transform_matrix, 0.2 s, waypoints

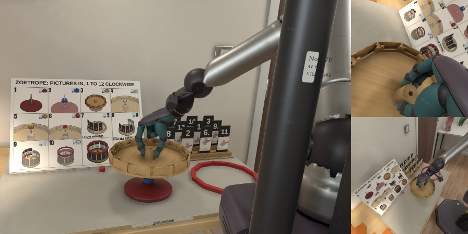R 418 318 133, -1 2 -100, 43 90 2, 22, tips 15 26 124, 24 62 125, 5 64 125, -10 43 56, -22 42 51. Base. Camera -407 314 460, 96 -7 -26, -5 -100 8
matrix: -0.901 0.433 -0.012 0.418 0.433 0.901 0.023 0.318 0.021 0.015 -1.000 0.133; gripper: 0.022; thumb: 0.015 0.026 0.124; index: 0.024 0.062 0.125; middle: 0.005 0.064 0.125; ring: -0.010 0.043 0.056; little: -0.022 0.042 0.051
base: 0.000 0.000 0.000

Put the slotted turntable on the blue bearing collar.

matrix: -0.901 0.433 -0.012 0.418 0.433 0.901 0.023 0.318 0.021 0.016 -1.000 0.126; gripper: 0.007; thumb: 0.017 0.053 0.115; index: 0.021 0.050 0.120; middle: 0.005 0.049 0.118
